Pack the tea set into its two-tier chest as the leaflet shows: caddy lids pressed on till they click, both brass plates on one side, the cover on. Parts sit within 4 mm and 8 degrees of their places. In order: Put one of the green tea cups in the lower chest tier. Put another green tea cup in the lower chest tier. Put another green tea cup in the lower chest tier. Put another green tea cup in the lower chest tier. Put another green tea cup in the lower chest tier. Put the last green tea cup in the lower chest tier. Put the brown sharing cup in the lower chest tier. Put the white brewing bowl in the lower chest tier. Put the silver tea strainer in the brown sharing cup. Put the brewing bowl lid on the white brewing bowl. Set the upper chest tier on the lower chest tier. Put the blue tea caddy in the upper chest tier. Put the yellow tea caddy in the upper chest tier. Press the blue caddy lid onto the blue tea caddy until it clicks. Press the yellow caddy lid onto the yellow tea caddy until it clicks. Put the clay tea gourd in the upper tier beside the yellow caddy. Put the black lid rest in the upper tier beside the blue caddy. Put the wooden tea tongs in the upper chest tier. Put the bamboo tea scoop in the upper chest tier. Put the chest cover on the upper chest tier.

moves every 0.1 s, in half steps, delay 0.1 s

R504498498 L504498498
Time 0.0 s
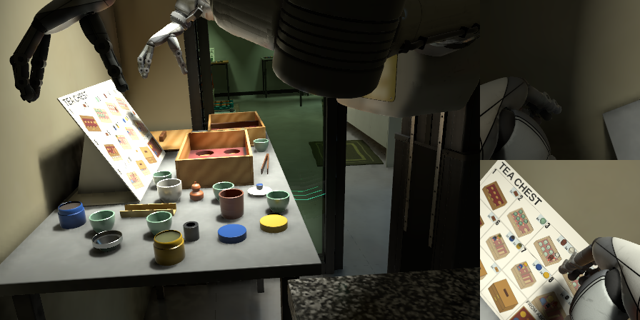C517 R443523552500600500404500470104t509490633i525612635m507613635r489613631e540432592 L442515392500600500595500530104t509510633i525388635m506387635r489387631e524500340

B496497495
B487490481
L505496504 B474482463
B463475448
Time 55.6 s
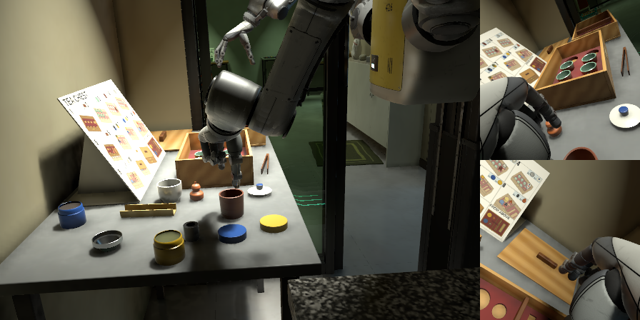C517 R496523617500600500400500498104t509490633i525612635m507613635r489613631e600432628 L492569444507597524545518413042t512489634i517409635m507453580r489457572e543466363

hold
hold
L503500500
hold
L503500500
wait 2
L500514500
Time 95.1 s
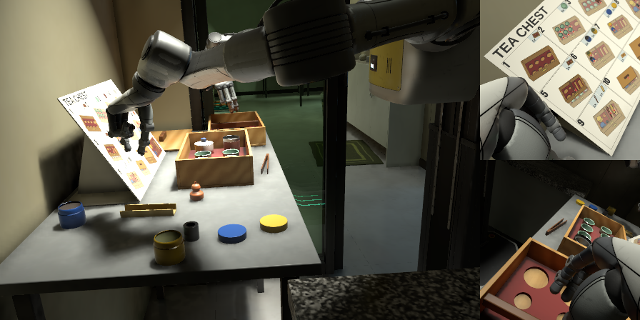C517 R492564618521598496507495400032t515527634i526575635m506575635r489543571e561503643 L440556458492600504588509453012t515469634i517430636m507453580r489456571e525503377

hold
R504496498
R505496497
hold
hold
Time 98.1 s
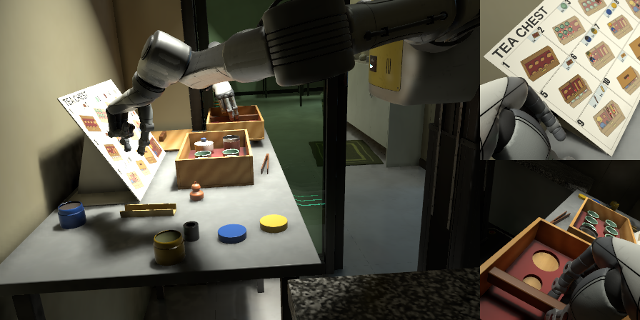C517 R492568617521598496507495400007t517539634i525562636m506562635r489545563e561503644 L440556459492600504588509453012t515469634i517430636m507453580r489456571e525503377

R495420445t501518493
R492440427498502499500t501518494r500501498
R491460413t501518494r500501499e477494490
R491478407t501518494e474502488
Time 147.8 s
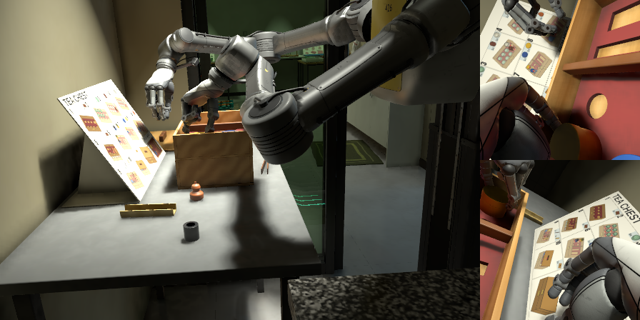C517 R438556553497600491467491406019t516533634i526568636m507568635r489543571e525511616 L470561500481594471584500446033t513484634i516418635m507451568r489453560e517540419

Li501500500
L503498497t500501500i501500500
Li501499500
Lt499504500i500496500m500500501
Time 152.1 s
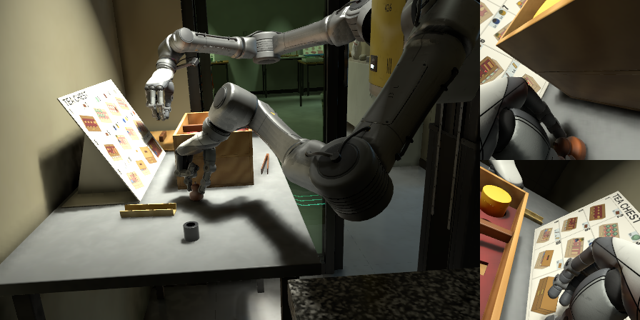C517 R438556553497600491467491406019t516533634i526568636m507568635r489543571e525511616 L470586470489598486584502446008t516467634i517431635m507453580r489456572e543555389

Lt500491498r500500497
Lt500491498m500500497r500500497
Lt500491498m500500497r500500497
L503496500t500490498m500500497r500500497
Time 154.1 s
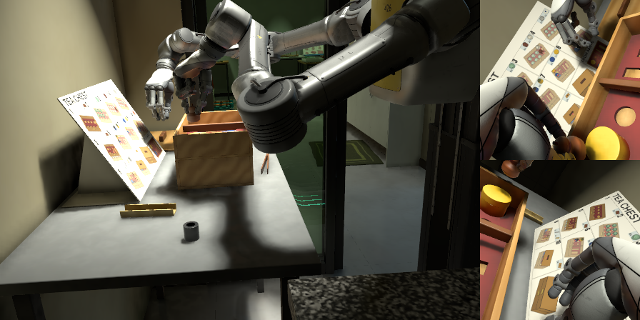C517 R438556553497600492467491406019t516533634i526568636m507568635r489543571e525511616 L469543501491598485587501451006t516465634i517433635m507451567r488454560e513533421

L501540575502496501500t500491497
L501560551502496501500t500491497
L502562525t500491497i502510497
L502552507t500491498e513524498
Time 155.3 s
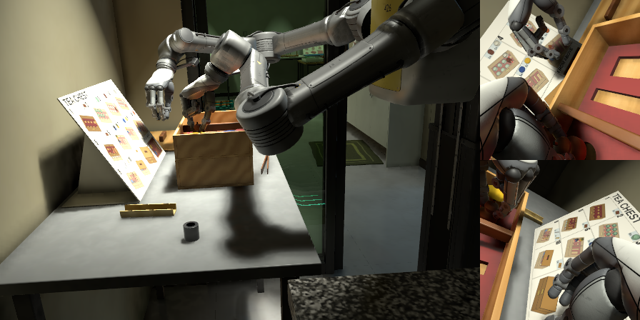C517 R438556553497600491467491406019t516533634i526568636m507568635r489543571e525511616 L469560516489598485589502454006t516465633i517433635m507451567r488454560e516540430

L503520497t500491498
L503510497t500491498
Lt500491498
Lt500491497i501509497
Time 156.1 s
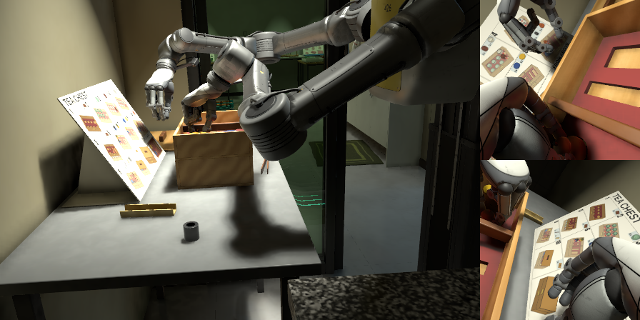C517 R438556553497600491467491406019t516533634i526568636m507568635r489543571e525511616 L469564516488598484588503454007t516465633i517433635m507451567r488454560e517542429

hold
Lt500501500i500499500
Lt500501500i500499500
L503496497t499503500i500497500
L503474497
L503448497t500502500i500499500m500501503r500501503
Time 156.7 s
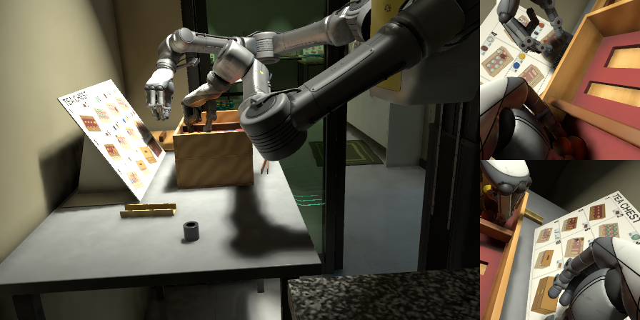C517 R438556553497600491467491406019t516533634i526568636m507568635r489543571e525511616 L469564515488598484588503454012t515469634i517430635m507451567r488454560e516541429

L503424487t499504500i499496500m500501506r500501506
L504416474501500498500t499507500i500492500m500501506e481458486
L503434447504500495500t499509500i500491500m500503506r501501506
L503460420508500494500i500494500m500502505r501501505
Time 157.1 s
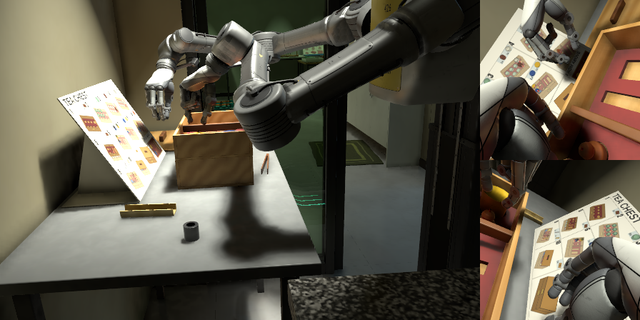C517 R438556553497600491467491406019t516533634i526568636m507568635r489543571e525511616 L469551513488598484588503453017t515473634i516426635m507453572r489455565e513535429

L504492400509500492500m500500506r501501504
L504510389511500494500r500501503
L505524388511500494500
L506530386509500492500
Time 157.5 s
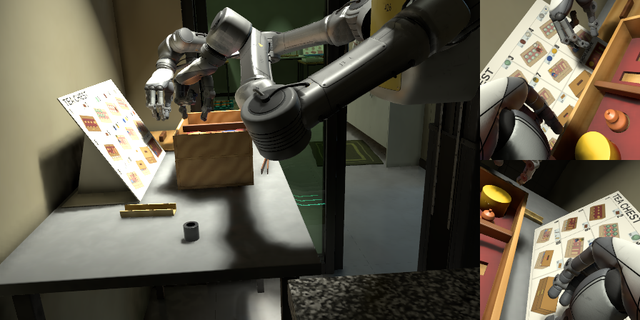C517 R438556553497600491467491406019t516533634i526568636m507568635r489543571e526511616 L470548492493599492588503453026t514479634i517420635m507453580r489456571e521539405

L507532389509500492500
L507532389509500492500
L507532389511500494500
L505532388511500494500
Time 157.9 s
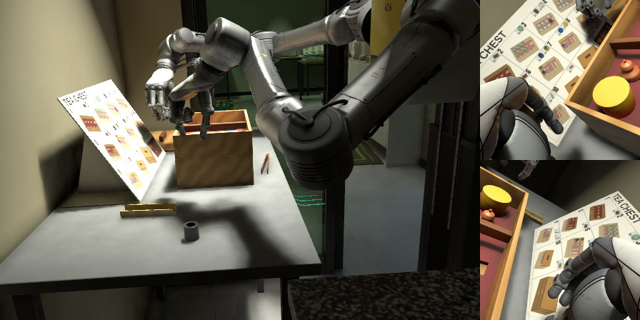C517 R438556553497600491467491406019t516533634i526568636m507568635r489543571e526511616 L471555469498600499588502453026t514479634i517420635m507453580r489457571e536544385

L504532389511500494500
L505532390509500492500
L505532390509500492500
L505532390510498495500
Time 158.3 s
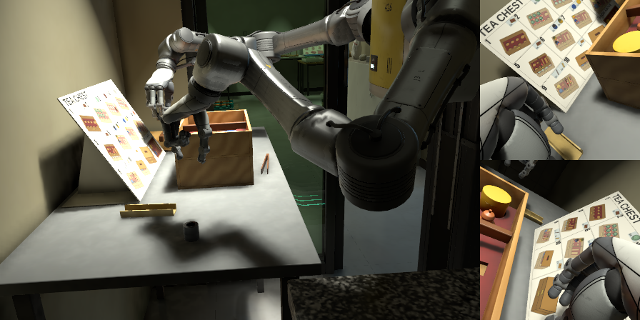C517 R438556553497600491467491406019t516533634i526568636m507568635r489543571e525511616 L472562446503600507588501453026t514479634i517420635m507453580r489457571e553543369

L505538393510498495500
L506542402510500495500
L503542426507500495500
L503538454504500495500
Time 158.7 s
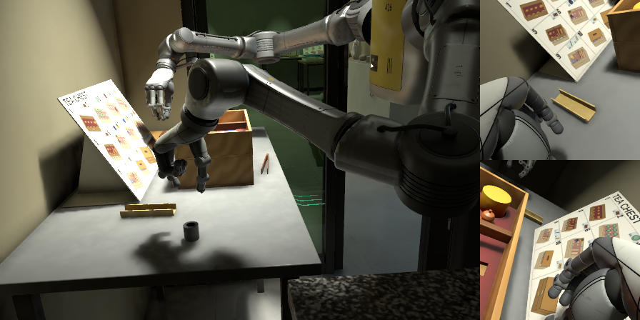C517 R438556553497600492467491406019t516533634i526568636m507568635r489543571e525511616 L473570424507599514588501453026t514479634i517420635m507453580r489457571e566541360

L501522480
hold
hold
L504498501
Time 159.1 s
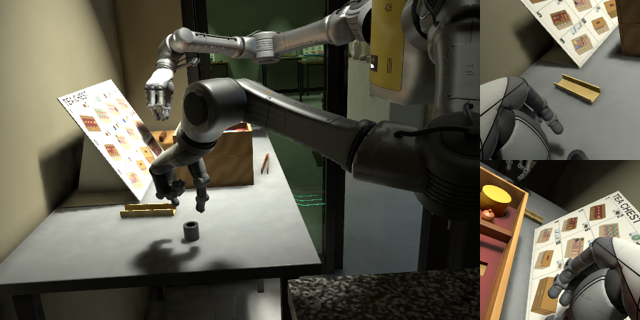C517 R438556553497600492467491406019t516533634i526568636m507568635r489543571e525511616 L473574420508598516588500453026t514479634i517420635m507453580r489457571e567541359

L503502500
L502514501
L502528501
L503542503
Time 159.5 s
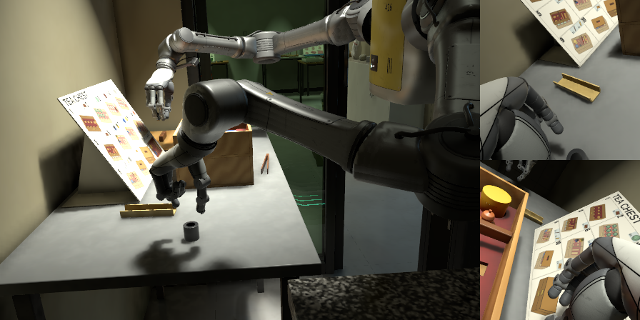C517 R438556553497600492467491406019t516533634i526568636m507568635r489543571e525511616 L473576420508598515588500453026t514479634i517420635m507453580r489457571e567542360

L503548500t500499500i500501500
L503540500t501495500i500504500
L502526501t501492500i499508500
L502512501t502490500i500510500
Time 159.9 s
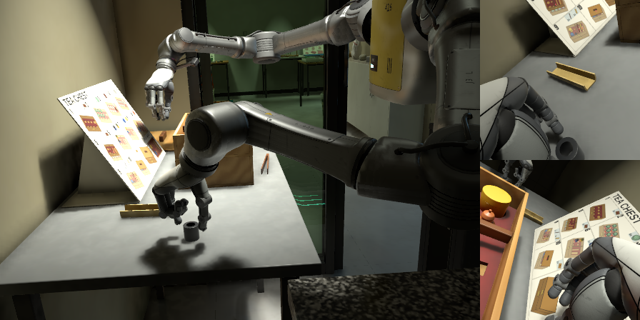C517 R438556553497600492467491406019t516533634i526568636m507568635r489543571e525511616 L473585420509598516588500453025t514478634i517421635m507453580r489457571e569546362

Lt500499500i500501500
Lt500495499i501505499m500500499r500500498
Lt500493498i501507498m500500496r500500497
Lt500495499i500505499r500500497
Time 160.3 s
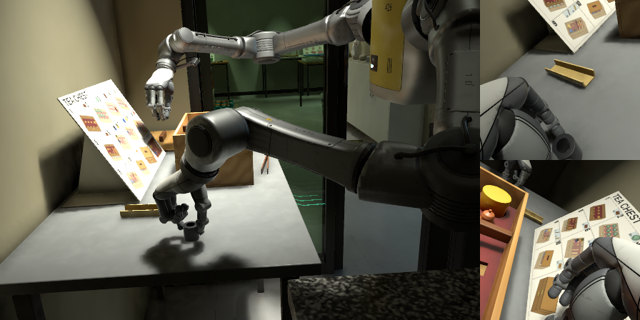C517 R438556553497600492467491406019t516533634i526568636m507568635r489543571e525511616 L473587421508598515588500453014t515470633i517428635m507453579r489457570e569546362

Lt500496500m500500496r500500497
Lt500496500m500500497r500500497
Lt500495499i501504499m500500497r500500497
Lt500494499i501506499m500500497r500500497
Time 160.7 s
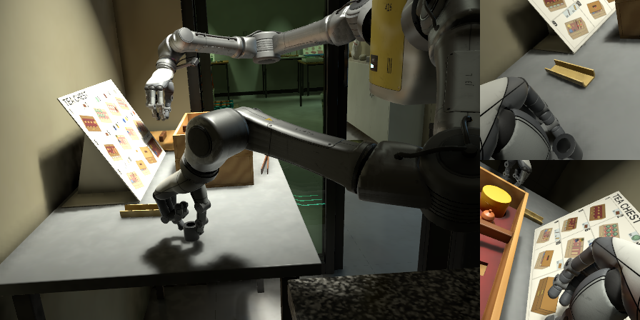C517 R438556553497600492467491406019t516533634i526568636m507568635r489543571e525511616 L473587421508598515588500453013t515470634i516428635m507453574r489457566e569546362

Lt500494499m500500497r500499497
Lt500494499
Lt500494499i501507499m500499498r500499498
Lt500493499m500499498r500499498
L503496500t500493498i501508498
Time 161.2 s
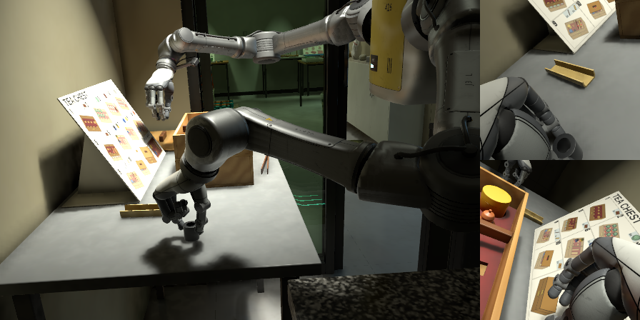C517 R438556553497600492467491406019t516533634i526568636m507568635r489543571e525511616 L473587421508598515588500453013t515470634i517428635m507452570r489455563e569546362

L503484503t500492498i501509498r500499499
L503466508t500491498m500499499r500499499
L508450531t500491498
L512440556t500491498i501509498m500499499
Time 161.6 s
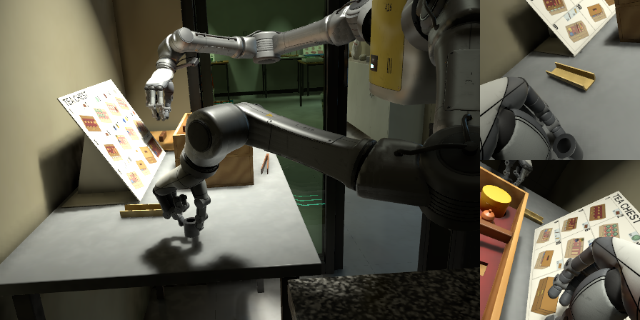C517 R438556553497600492467491406019t516533634i526568636m507568635r489543571e525511616 L473582422508598515588500453013t515470634i517429635m507452569r489454561e568545362

L517436581500502500500t500490498i501510498
L518438595t500489497i501511497
L520442602500504500500t501487497i502512497
L520446602t501487497i502513497
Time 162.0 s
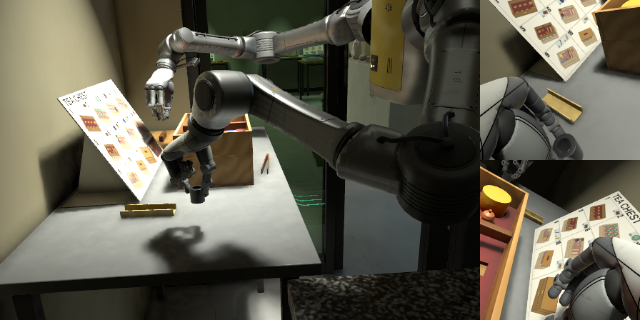C517 R438556553497600492467491406019t516533634i526568636m507568635r489543571e525511616 L476570439508599515588500452013t515469634i516429635m507451568r489454561e559545367

L521446603t501487497r500499499
L523444602501504498500t500487496
L523444602t501487497i502513496
L520446602502504501500t501487497
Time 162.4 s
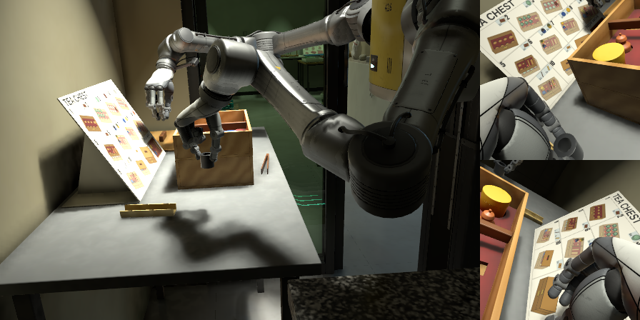C517 R438556553497600492467491406019t516533634i526568636m507568635r489543571e525511616 L480560458509599515587500451013t515469634i517429636m507451568r489453560e548546374

L520446602502504501500t500488497
L520446602t500487496
L523444602500504500500t500487496
L523446602t500487496
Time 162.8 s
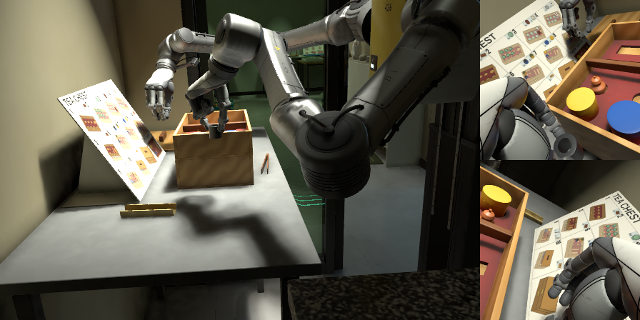C517 R438556553497600492467491406019t516533634i526568636m507568635r489543571e525511616 L484547483509598515586500449013t515469634i517430635m507451568r489453560e529542393

L523452605t500487497
L521464603501502498500t500487497
L521490592502504501500t500487497
L518520577502504501500t500486497
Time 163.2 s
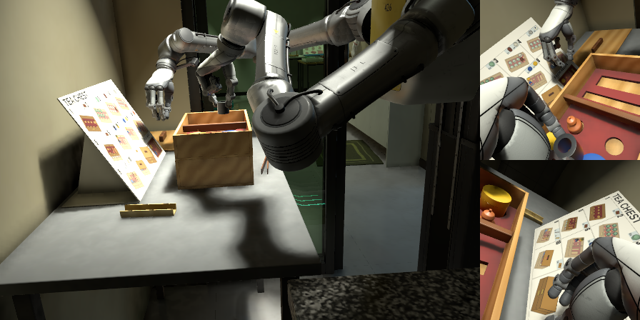C517 R438556553497600491467491406019t516533634i526568636m507568635r489543571e525511616 L489539505509598514585500447013t515469634i517430635m507451568r489453560e518538412

L514560554t500486497
L509586535t501486496
L505584515t500487496
L505564504t500487496
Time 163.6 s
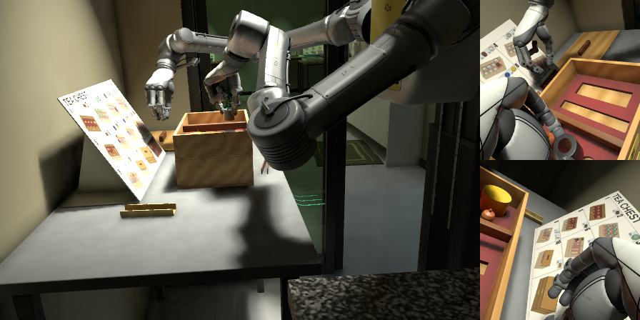C517 R438556553497600491467491406019t516533634i526568636m507568635r489543571e525511616 L491552516510599514584500446013t515469634i517430635m507451568r489453560e522547418

L501534498t500489497i501511497
L503512497t500493498i500507498
Lt500494499i500506499m500501501r500501502
Lt500494499m500501502
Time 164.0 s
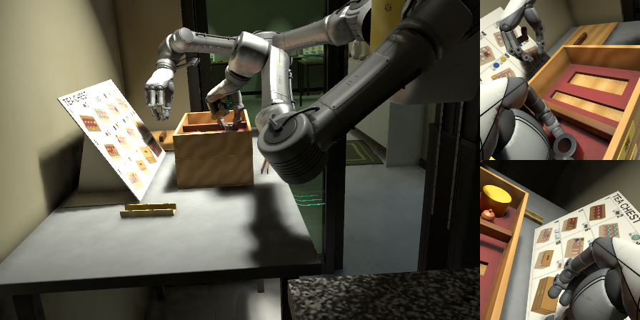C517 R438556553497600491467491406019t516533634i526568636m507568635r489543571e525511616 L491559516509598515584500446013t515470634i516429635m507451568r489453560e524549417

Lt500494499i501506499r500501503
Lt500494499m500500502
Lt500494498
Lt500494498
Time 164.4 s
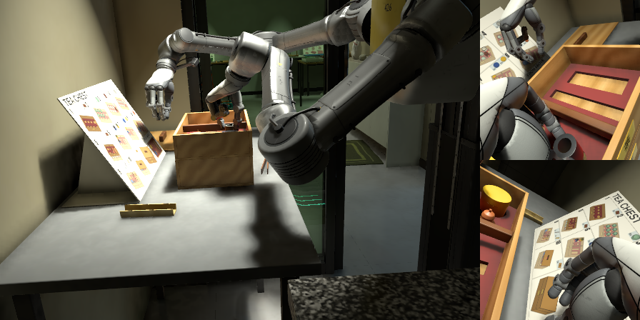C517 R438556553497600491467491406019t516533634i526568636m507568635r489543571e525511616 L491559516509598515584500446013t515470634i516429636m507452570r489454563e524549417

Lt500494498
Lt500494499
Lt500494499
Lt500494499
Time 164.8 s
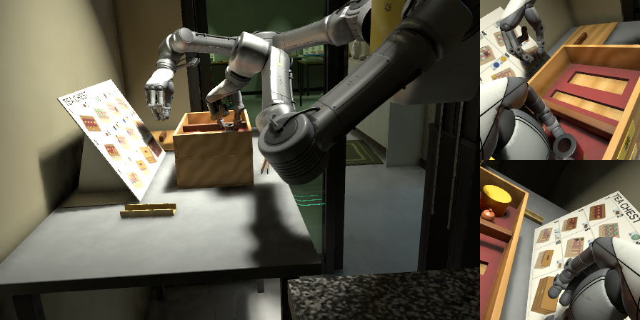C517 R438556553497600491467491406019t516533634i526568636m507568635r489543571e525511616 L491559516509598515584500446013t515470634i516429636m507452571r489454563e524549417

L503506497t500494499
L500520497t500494499
L500528497t500494499
L500524497t500494498
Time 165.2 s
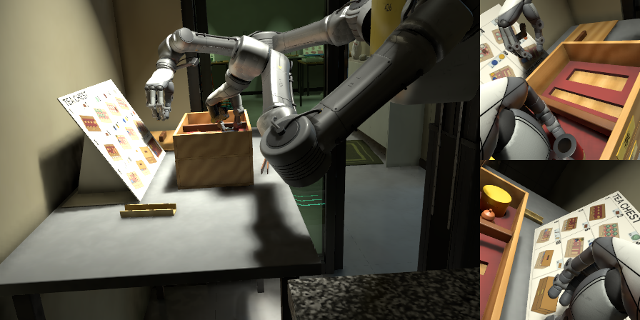C517 R438556553497600491467491406019t516533634i526568636m507568635r489543571e525511616 L491563516509598515584500446013t515470634i516429636m507452571r489454563e526551416

L503516497t499494498
Lt499494498
Lt499494499
Lt499494499
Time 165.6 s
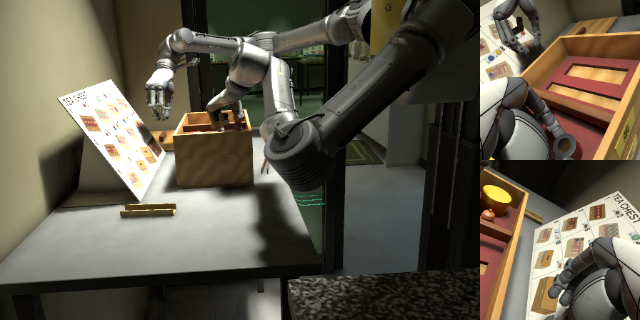C517 R438556553497600491467491406019t516533634i526568636m507568635r489543571e525511616 L491565516509598515584500446013t515470634i516429636m507452571r489454563e527552416

Lt499494499
L501500498t500497499i501503499
Lt500500499i500499500
hold
L501500498t500501500
Li500499500
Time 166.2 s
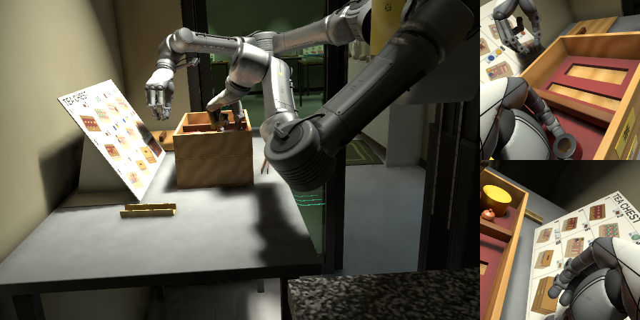C517 R438556553497600491467491406019t516533634i526568636m507568635r489543571e525511616 L491565516509598515584500446015t515471633i517428636m507452571r489454563e527552416

Lt500502500i500498500
L503486497t499504500i500495500
L504462498m500500501r500500501
L509440502499502502500m500501505r500502504
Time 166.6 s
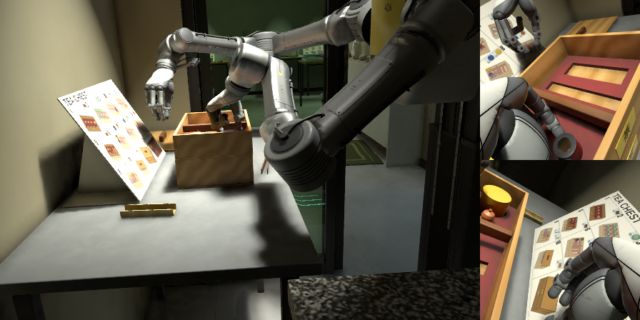C517 R438556553497600491467491406019t516533634i526568636m507568635r489543571e525511616 L491564516509598515584500446018t515473634i516425636m507452571r489454563e527552416

L519428506496508502500m500501506r500501505
L535434512495516503500t501497501i500505500m499501508r500502507
L552454519493524505500t501493501i500509500
L564478524491530508500t502490501
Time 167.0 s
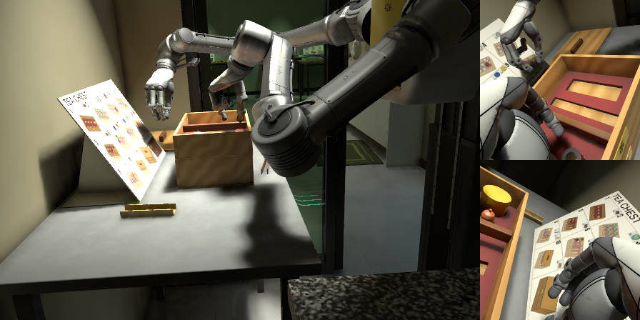C517 R438556553497600491467491406019t516533634i526568636m507568635r489543571e525511616 L496550518508599512580501439019t515474634i516425636m507453578r489456570e520544420

L568494525489534509500t501495500i500506500
L566504525491536508500t501495500i500505500
L560508523492536509500t500496499i500506499
L554508520492536509500t500499500i500502500
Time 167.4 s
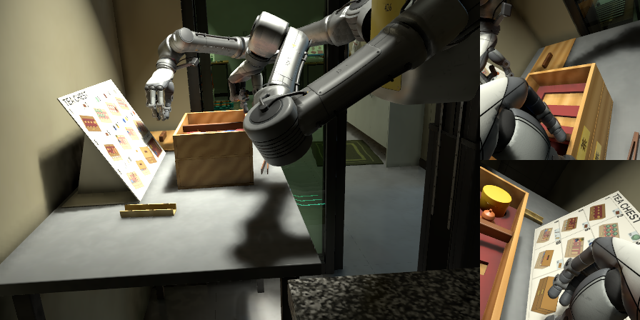C517 R438556553497600491467491406019t516533634i526568636m507568635r489543571e525511616 L507549522504600504565500424008t516467635i517432636m506453580r489457571e518542423

L545508518494536510500t500499500
L537510516494534510500
L529510512495534512500
L520510507495536512500
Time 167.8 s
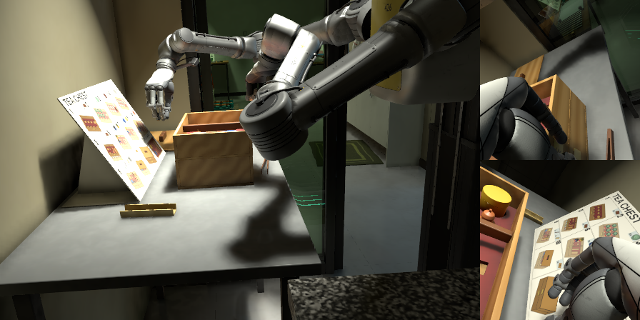C517 R438556553497600491467491406019t516533634i526568636m507568635r489543571e525511616 L517552527495600498540500408005t516465634i517434636m506453580r489457571e516539426

L512510505497536513500
L503510503498534511500
L497514500498534511500
L493522499499534513500
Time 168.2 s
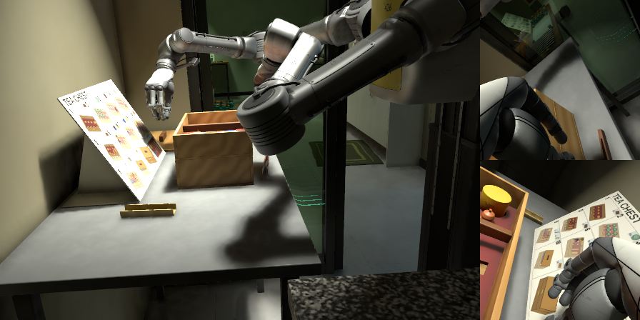C517 R438556553497600491467491406019t516533634i526568636m507568635r489543571e525511616 L519554528486599497518500402004t516464634i517434636m506453580r489457571e515537425

L489534498501534514500
L486556495501528511500
L488578495502522507500
L493584496502514504500
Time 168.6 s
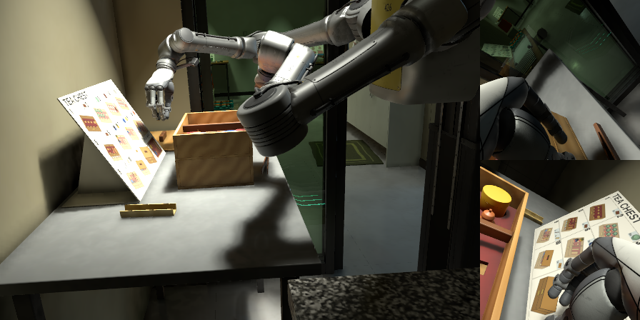C517 R438556553497600491467491406019t516533634i526568636m507568635r489543571e525511616 L515564528476597502493500400004t516464634i517434636m506453580r489457571e517540418

L497568497500508503500
L500544497
L503518497502500501500
hold
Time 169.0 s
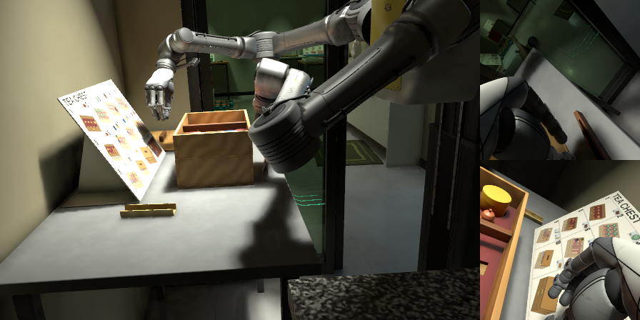C517 R438556553497600491467491406019t516533634i526568636m507568635r489543571e525511616 L514576528474597503487499401004t516464634i517434636m506453580r489457571e521544417

hold
hold
L497516500
L494534500
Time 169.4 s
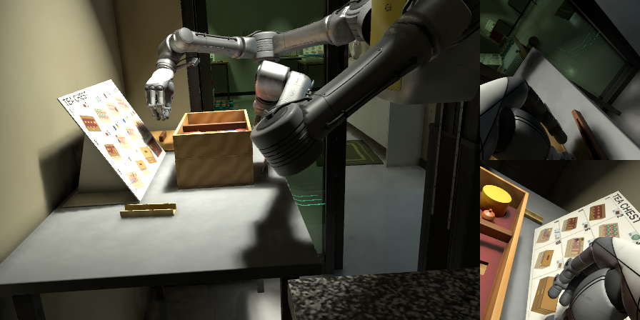C517 R438556553497600491467491406019t516533634i526568636m507568635r489543571e525511616 L514577528474597503488500401004t516464634i517434636m506453580r489457571e521545416

L493546499
L493546499
L496536499
L501524498
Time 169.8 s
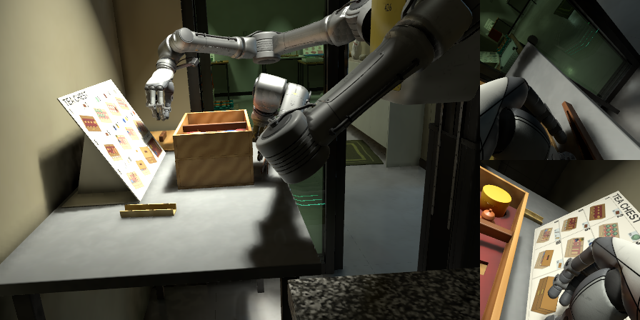C517 R438556553497600491467491406019t516533634i526568636m507568635r489543571e525511616 L512587528474597503488500401004t516464634i517434636m506453580r489457571e525550416

L510512498
L515502498
L520498496
L521496494
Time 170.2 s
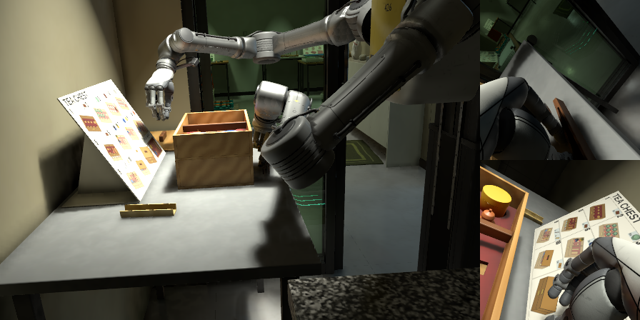C517 R438556553497600491467491406019t516533634i526568636m507568635r489543571e525511616 L514589528474597503488500401004t516464634i517434636m506453580r489457571e526551416

L510488498
L497480500
L493474499
L497472497
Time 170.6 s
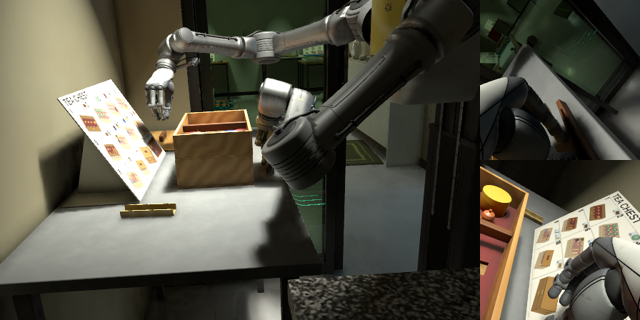C517 R438556553497600491467491406019t516533634i526568636m507568635r489543571e525511616 L515587528474597503488500401004t516464634i517434636m506453580r489457571e525550416

L501480498
hold
hold
hold
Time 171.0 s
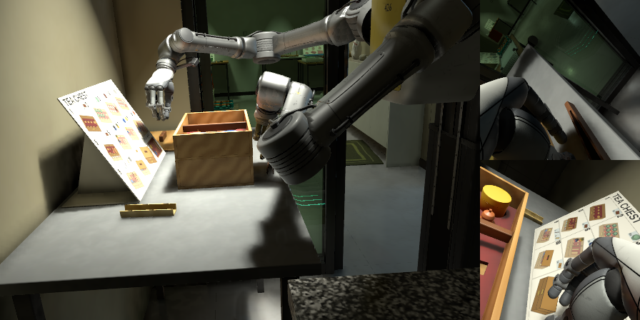C517 R438556553497600491467491406019t516533634i526568636m507568635r489543571e525511616 L515584528474597503488500401004t516464634i517434636m506453580r489457571e524549416

hold
L507480501500496500500t500501500
L514462502500490500500t499504500i499496500
L524460505500480500500t499507500i500492500
L535466509500470500500t499507500
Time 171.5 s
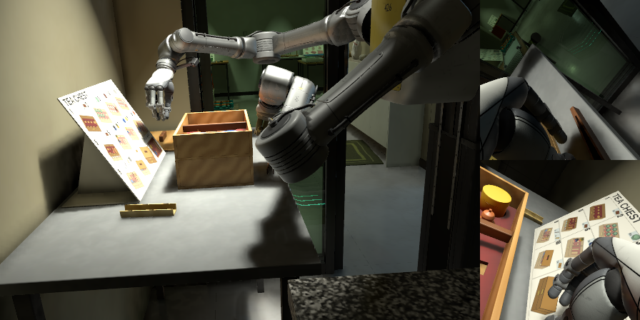C517 R438556553497600491467491406019t516533634i526568636m507568635r489543571e525511616 L516579528474597502493500400007t516467635i517433636m506453580r489457571e523548417

L540474511500462500500
L540482511500460500500i499498500
L537488509499462502500
L535492509499462502500
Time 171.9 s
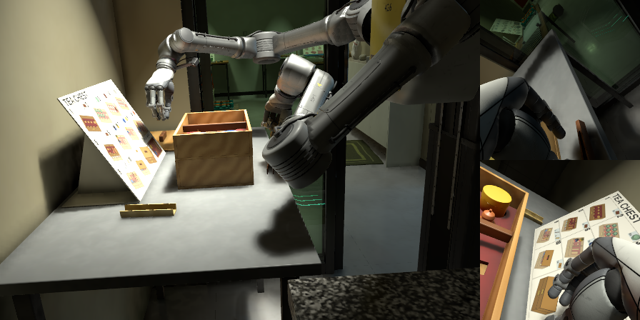C517 R438556553497600491467491406019t516533634i526568636m507568635r489543571e525511616 L524574531475597496519501402016t515472634i517427636m506453580r489457571e527555426

L530494508499460502500
L526494507499460502500e517522557
L520494504499462502500e496498550
L516494503500462500500e478474544
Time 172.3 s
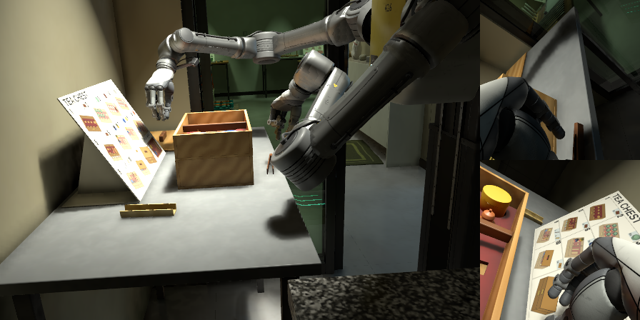C517 R438556553497600491467491406019t516533634i526568636m507568635r489543571e525511616 L530573532478597488549500413016t515472634i516427636m506453580r489457571e531561440

L510492501500460500500e470462540
L506492500497460500500e470460540
L501492498497462500500e470458538
L497492497500462500500e464448532
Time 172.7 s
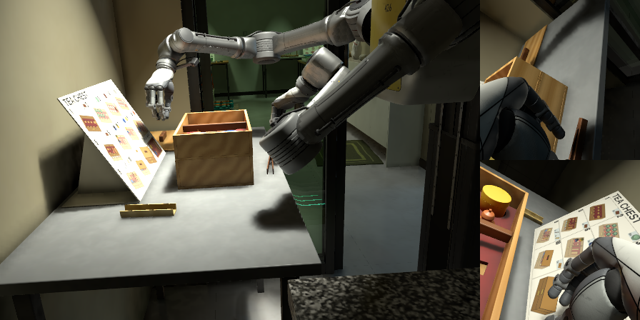C517 R438556553497600491467491406019t516533634i526568636m507568635r489543571e525511616 L531572532482597482569500428016t515472634i516427636m506453580r489457571e526555446

L491492495500462500500e439406527
L487494494500462500500e428374528
L479492490500462500500e440372530
L477492490498462499500e458394527
